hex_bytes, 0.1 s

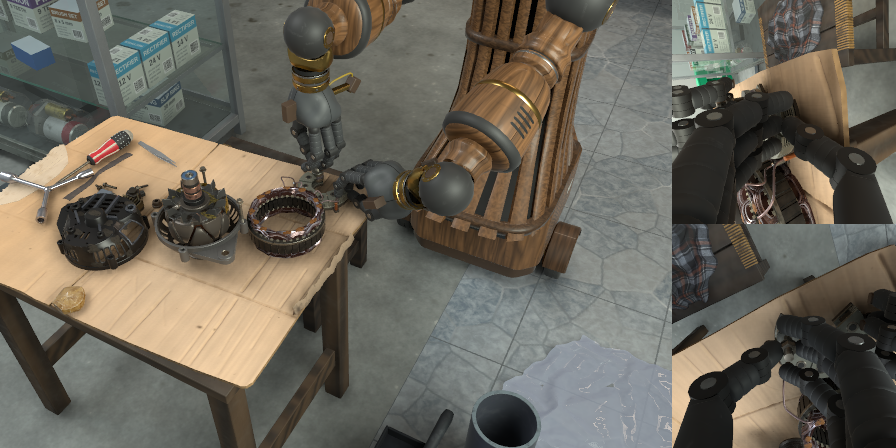R -51 690 918, 0 100 0, 67 0 -75, 8, tips 0 -9 145, 23 4 145, 0 16 147, -23 1 145. L 15 716 856, -55 54 64, 34 84 -42, 0, tips 0 7 144, 23 -3 145, 0 -7 147, -23 -8 147. Camera 1242, -1 68 74, 100 2 0

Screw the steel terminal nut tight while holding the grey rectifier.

8047FC8008067FEA77FFF800800800800800800800800800800800800800800800800800800FFF800800800800800800800800800800800800
